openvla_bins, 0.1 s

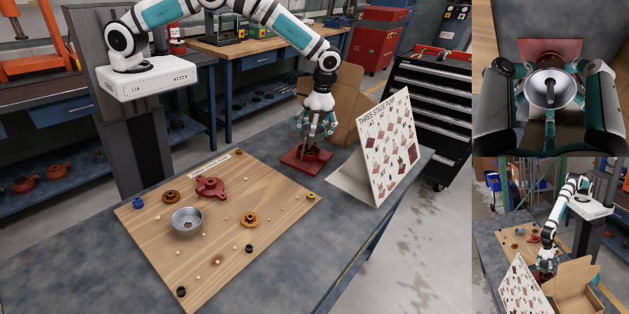R 289 -106 948, -1 81 59, 100 3 -2, 84, tips 0 -50 146, 47 -15 146, 29 41 147, -30 41 146, -48 -16 146. Base. Camera 609, 1 -81 -59

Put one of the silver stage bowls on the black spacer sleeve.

128 137 135 128 129 127 111 128 128 128 128 128 128 128 128 128 128 128 128 128 128 128 128 128 128
